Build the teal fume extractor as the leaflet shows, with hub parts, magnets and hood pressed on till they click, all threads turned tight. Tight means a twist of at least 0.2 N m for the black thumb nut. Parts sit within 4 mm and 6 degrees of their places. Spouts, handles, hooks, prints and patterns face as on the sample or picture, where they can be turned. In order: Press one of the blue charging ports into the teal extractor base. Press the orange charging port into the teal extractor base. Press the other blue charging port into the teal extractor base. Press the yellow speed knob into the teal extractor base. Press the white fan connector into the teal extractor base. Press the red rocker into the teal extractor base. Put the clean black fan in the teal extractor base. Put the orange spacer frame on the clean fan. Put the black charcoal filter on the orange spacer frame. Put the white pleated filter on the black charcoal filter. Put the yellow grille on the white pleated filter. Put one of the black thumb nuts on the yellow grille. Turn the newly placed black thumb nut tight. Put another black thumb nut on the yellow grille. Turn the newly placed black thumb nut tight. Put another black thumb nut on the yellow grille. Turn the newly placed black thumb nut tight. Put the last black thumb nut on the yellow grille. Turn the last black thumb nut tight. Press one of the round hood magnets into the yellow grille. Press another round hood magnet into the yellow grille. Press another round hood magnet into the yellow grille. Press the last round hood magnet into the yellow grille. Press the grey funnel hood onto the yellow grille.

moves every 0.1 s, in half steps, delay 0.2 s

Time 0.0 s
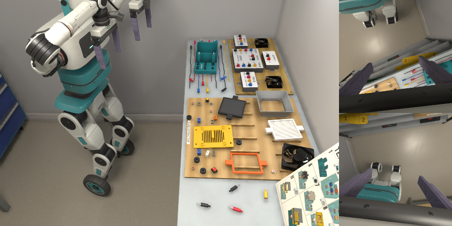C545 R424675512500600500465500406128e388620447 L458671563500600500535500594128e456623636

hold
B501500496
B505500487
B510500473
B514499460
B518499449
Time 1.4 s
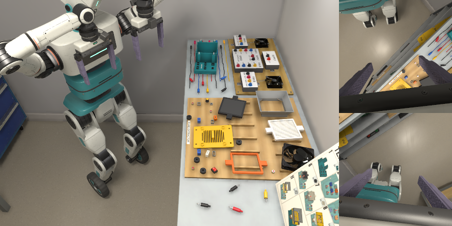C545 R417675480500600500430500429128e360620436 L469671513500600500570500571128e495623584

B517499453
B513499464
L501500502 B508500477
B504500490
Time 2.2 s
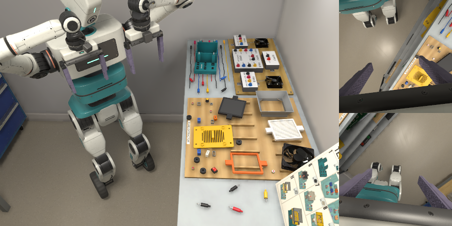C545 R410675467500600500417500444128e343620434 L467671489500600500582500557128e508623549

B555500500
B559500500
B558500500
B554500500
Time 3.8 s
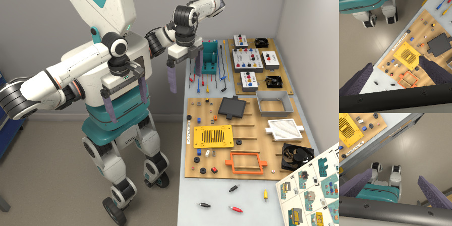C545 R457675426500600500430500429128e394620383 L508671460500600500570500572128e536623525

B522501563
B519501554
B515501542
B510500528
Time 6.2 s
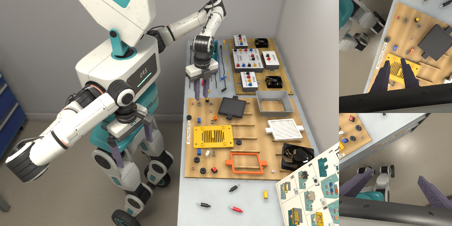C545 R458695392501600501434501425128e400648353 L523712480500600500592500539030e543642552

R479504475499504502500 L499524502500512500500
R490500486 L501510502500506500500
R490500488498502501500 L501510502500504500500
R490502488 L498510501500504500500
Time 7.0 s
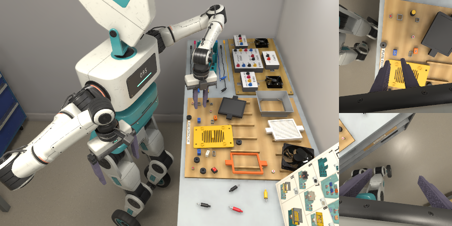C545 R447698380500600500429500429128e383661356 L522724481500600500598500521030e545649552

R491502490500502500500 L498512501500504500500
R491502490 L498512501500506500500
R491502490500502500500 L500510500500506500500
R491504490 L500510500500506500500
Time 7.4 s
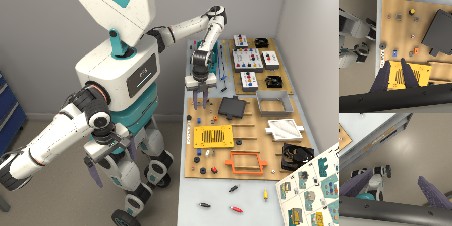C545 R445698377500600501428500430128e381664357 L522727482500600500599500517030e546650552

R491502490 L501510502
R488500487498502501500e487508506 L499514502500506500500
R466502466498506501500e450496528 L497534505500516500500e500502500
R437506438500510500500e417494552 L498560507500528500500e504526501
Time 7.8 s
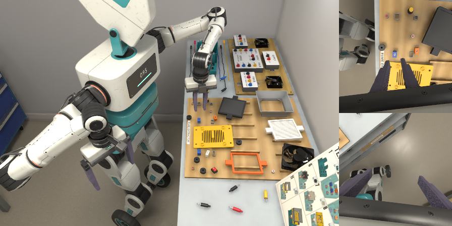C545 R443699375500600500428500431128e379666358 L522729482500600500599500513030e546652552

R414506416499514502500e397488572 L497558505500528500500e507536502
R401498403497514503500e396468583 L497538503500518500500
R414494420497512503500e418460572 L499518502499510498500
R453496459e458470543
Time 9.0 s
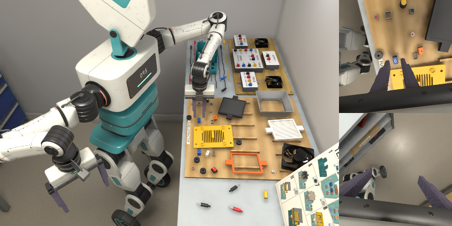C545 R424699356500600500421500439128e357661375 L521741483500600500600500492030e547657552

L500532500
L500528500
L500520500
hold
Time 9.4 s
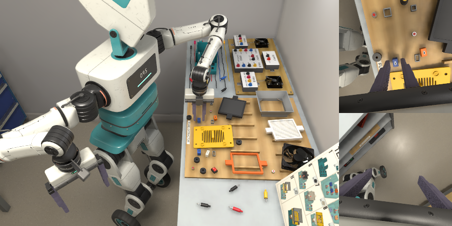C545 R424699356500600500421500439128e357661375 L521747483500600500600500492030e548660551

hold
hold
L500500500500500500470
hold
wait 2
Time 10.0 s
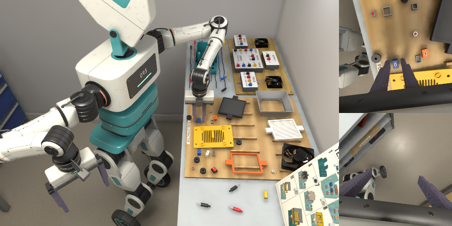C545 R424699356500600500421500439128e357661375 L521749483500600500600500492030e548662550

hold
hold
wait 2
L500488500
L504476505
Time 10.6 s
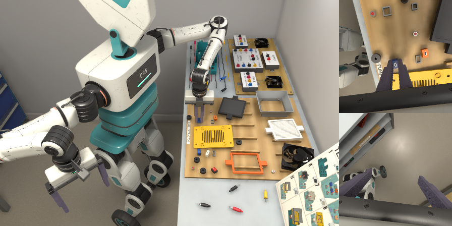C545 R424699356500600500421500439128e357661375 L521749483500600500600500492014e548662550

L518468526
L535466551
R500500500 L545476573
L549488588500502500500
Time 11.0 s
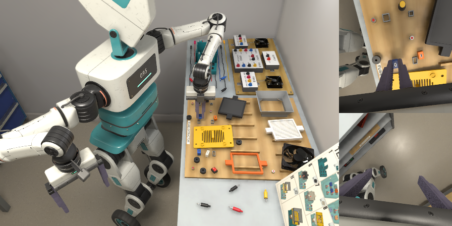C545 R424700356500600500421500439128e357661375 L524744487500600500600500492014e546660554

L542494598e435510609
L530494602502502499500
L520494604502502499500
L514494604502502499500
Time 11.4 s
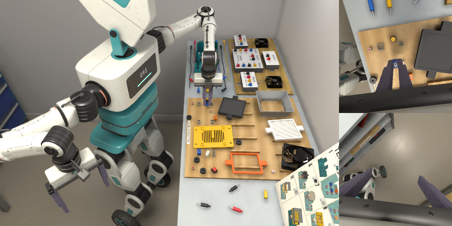C545 R424699356500600500421500439128e357661375 L533741506500600499600500491014e535661578

L508494606502502499500
L505496607
L503496607502502499500e386542554
L501496608e387540542
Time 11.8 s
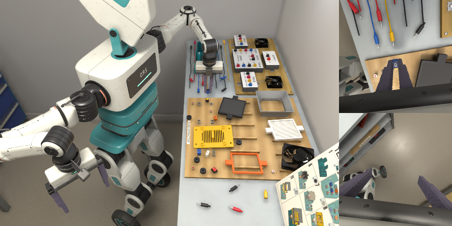C545 R424700356500600500421500439128e357660375 L536739529500600499599500490014e514667598

L496496607e390536528
L494494607502502501500e401528517
L494494605e411526508
L492496606502502499500
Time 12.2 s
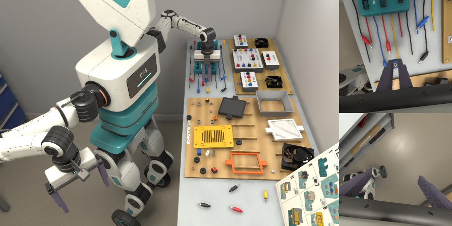C545 R424699356500600500421500439128e357661375 L536739553500600499599500489014e488676608

L490496607502502499500
L488496605502502499500
L488496605502502499500e443480497
L487496603502502499500e453478496
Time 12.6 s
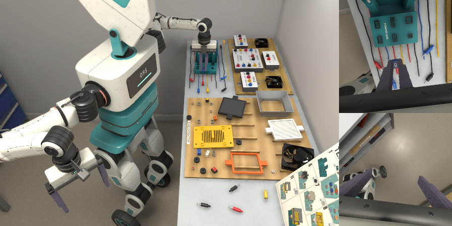C545 R424700356500600500421500439128e357661375 L534738576500600499599500487014e469680609

L485498595502502499500e463492494
L486504585502502499500e471500493
L491512557
L495516528
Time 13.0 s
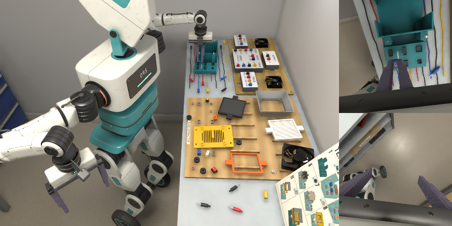C545 R424699356500600500421500439128e357661375 L530737597500600499599500486014e457678608

L499510511
L499504502
hold
hold
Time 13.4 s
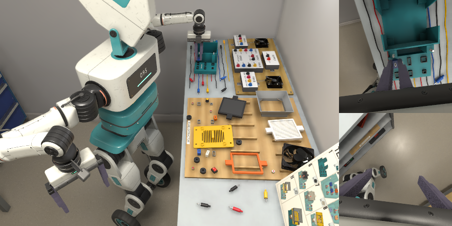C545 R424700356500600500421500439128e357661375 L529739603500600500599500486014e455678607

L497498490
L495498481
hold
L498500494
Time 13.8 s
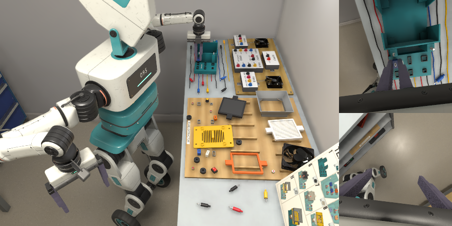C545 R424699356500600500421500439128e357661375 L529739602500600500599500486014e454678607

hold
L500500500
L500502500
L501510502
L499518502
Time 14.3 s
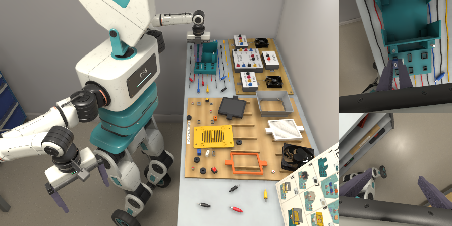C545 R424700356500600500421500439128e357661375 L528739601500600500599500486014e454678607

L499520502
L500520500
L500520500e504510499
L500528500
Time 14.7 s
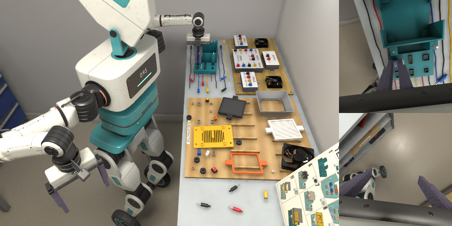C545 R424700356500600500421500439128e357661375 L528743601500600500599500485014e453678607

L500536500
L500534500
hold
hold
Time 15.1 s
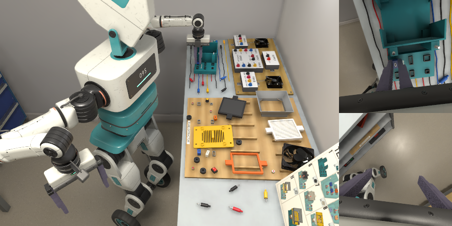C545 R423700356500600501421501439128e357661375 L528744601501600500599500485014e454679607

hold
L498524501
L498512501
L500504500
L500496500
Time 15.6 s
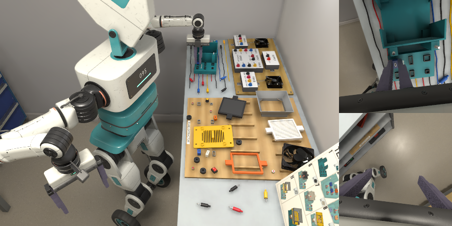C545 R424700356500600500421500439128e357661375 L528744601500600500599500485014e454679607

L500494500
hold
hold
L500496500
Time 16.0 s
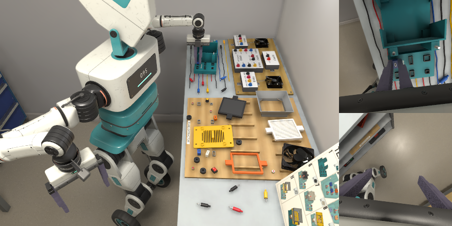C545 R424699356500600500421500439128e357661375 L528744601500600500599500485014e453678607

L500498500500500500511
L500500500
L500502500
hold
hold
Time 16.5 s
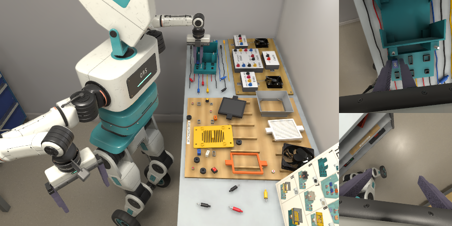C545 R424699356500600500421500439128e357661375 L528744601500600500599500485025e454678607

L500502500
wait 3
L500488500e502504499
L500474494e500504500
L502464470
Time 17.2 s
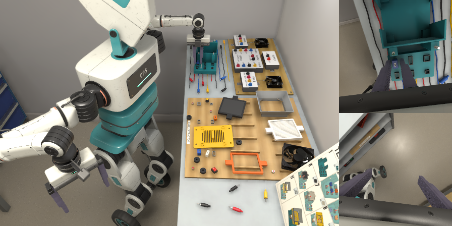C545 R424699356500600500421500439128e357661375 L528744601500600500599500485025e454678607

L506464440500498500505
L511478414500496500500
R500500500 L512494399498494501500e543504507
L511502391498494501500e556504507
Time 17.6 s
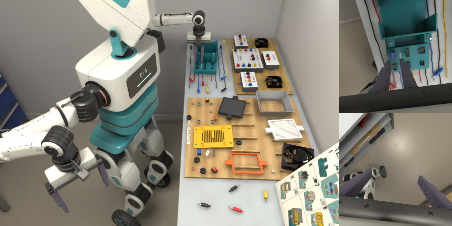C545 R424699356500600500421500439128e357661375 L529737594500600500599500486025e455677608

L513504391e567496509
L513504391498496501500e582492504
L513502391498494501500e595488499
L511502391498494501500e604480492
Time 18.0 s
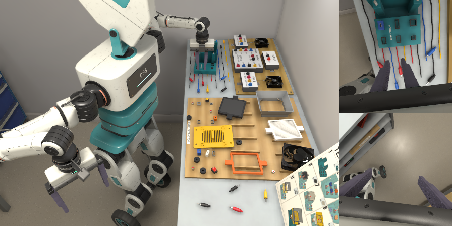C545 R424699356500600500421500439128e357661375 L532737572500600500599500490030e467677609

L511502391498494501500e610480484
L511502391498494501500
L513502391498494501500
L513502391498494501500
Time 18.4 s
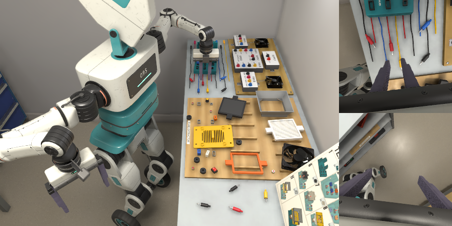C545 R424699356500600500421500439128e357661375 L534737548500600501600500494030e490673608

L513502391
L511502391498496499500
L513502391498494499500
L513502391498494501500e589472401
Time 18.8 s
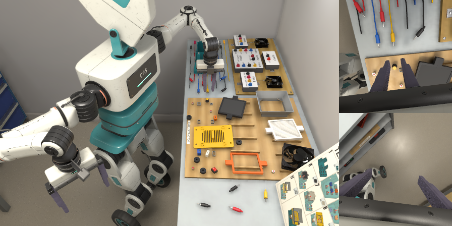C545 R424699356500600500421500439128e357661375 L537737524499600501600501497030e518667596

L514502392498494501500
L512504399
L508508411498496499500
L506514440
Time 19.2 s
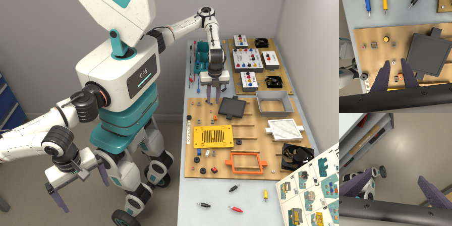C545 R424700356500600500421500439128e357661375 L540738500499600500600501502030e538661574

L504516470
L502512491
L502504499500500500500
L500500500
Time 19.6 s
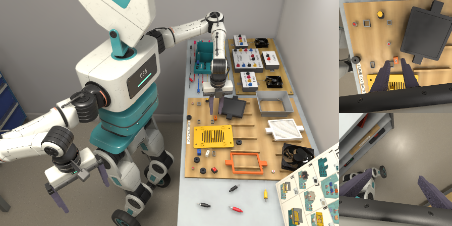C545 R424700356500600500421500439128e357661375 L541741486500600500600500504030e545661560

hold
L500502500
L501508502
L501516502
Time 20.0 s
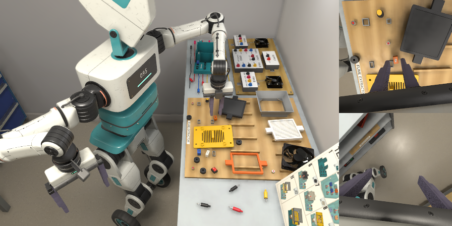C545 R424699356500600500421500439128e357661375 L541741486500600500600500504030e545661560

L500526500
L499534498
L500530500
L502520499
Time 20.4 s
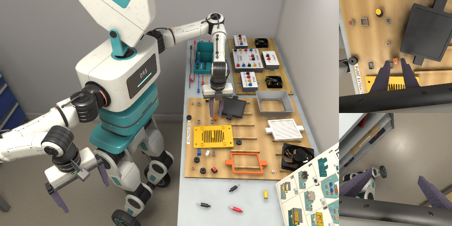C545 R424699356500600500421500439128e357661375 L542745486500600500600500504030e545663560

L500508500
L500502500
hold
L500500500500500500470
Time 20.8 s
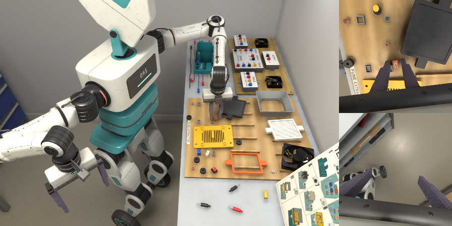C545 R424699356500600500421500439128e357661375 L542749486500600500600500504030e545665559

hold
hold
hold
hold
hold
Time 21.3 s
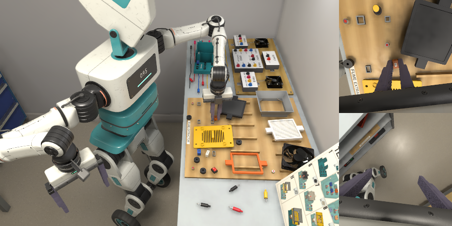C545 R424699356500600500421500439128e357661375 L542749486500600500600500504014e545665559

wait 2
L500486500
L501470504
L499452519500502500500
L497442542e478474548
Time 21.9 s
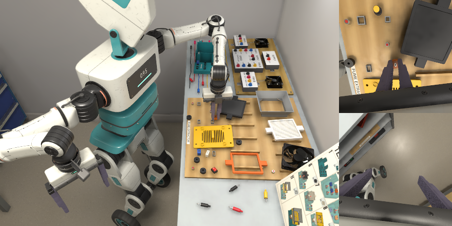C545 R424699356500600500421500439128e357661375 L542747486500600500600500504014e545665559

L497458573500504500500e461484577
L497484601500506500500e442504599
L496498613501506502500
L496500613502506501500
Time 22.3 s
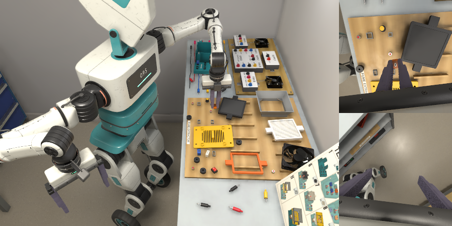C545 R424700356500600500421500439128e357661375 L541738498500600499600500501014e540661570

L495500611502506499500
L495498611502504499500
L496498613502504499500
L496498613502506499500
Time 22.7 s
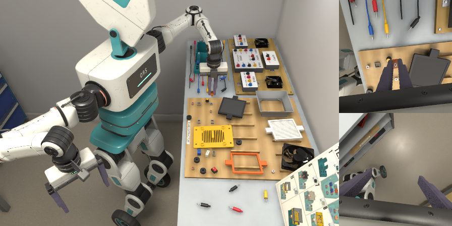C545 R424700356500600500421500439128e357661375 L540738523500600499600500497014e521666593

L495498611502506501500e392528544
L497498611502506501500e395532533
L498500613502506499500
L496500613502506499500
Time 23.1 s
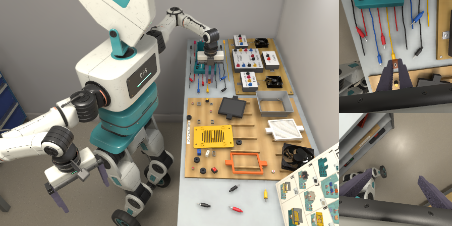C545 R424699356500600500421500439128e357661375 L539737547500600499600500493014e496672606

L495498611502506499500e421516505
L497498611502506499500e430512503
L498500604502506499500e446508498
L496504592e460506497
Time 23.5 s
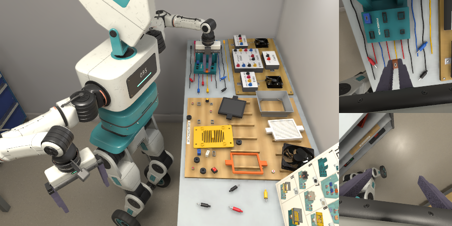C545 R424699356500600500421500439128e357661375 L538737571500600499599500488014e476677610

L498512561502502499500
L500518531502502499500
L501512512
hold
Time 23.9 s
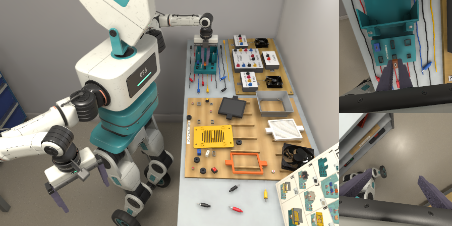C545 R424699356500600500421500439128e357660375 L538739588500600499599500486014e466678609

hold
hold
L498508499
L497518497500502500500
L498520499
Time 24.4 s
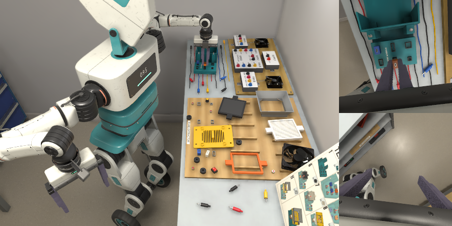C545 R424699356500600500421500439128e357660375 L538740589500600500599500486014e465678609

L500518500
L500520500
L500528500
L500536500
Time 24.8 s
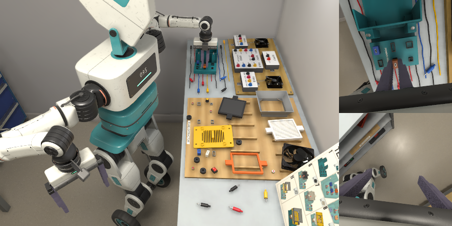C545 R424699356500600500421500439128e357660375 L537743589500600500599500485014e465678609

L500542500
L498544501499500502500
hold
hold
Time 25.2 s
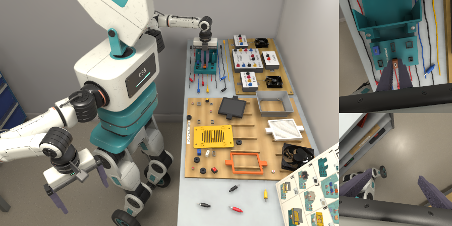C545 R423700356500600501421501439128e357660375 L537743589501600500599499484014e465677609

hold
L499522498e502508499
L499510498e502506499
L499502498e500502500
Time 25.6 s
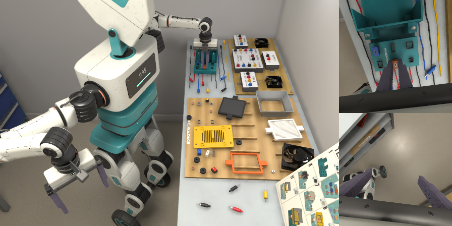C545 R423700356500600500421501439128e357660375 L537744589501600501599499484014e465677609

L499496498
L499494498
hold
hold
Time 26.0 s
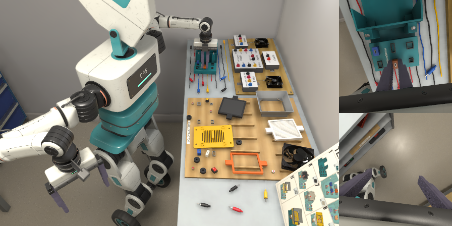C545 R424699356500600500421500439128e357661375 L537744589500600500599500484014e465678609

hold
L499500498500500500511
L499502498
hold
hold
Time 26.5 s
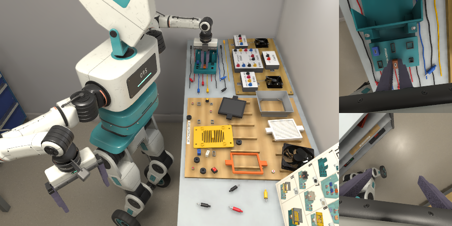C545 R424699356500600500421500439128e357661375 L537744589500600500599500484014e465678609

L500500500
hold
hold
hold
L500486500
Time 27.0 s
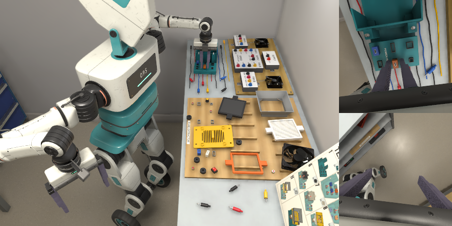C545 R424699356500600500421500439128e357661375 L537744589500600500599500484025e465678609

L500472494
L503464466
L504466432500498500500e532500502
L506480407e550502501
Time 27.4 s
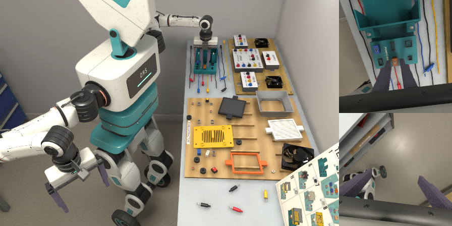C545 R424699356500600500421500439128e357661375 L537740587500600500599500485025e465677609

L506494393e563492501
L506500386e578490497
L504502387498498501500
L504502387
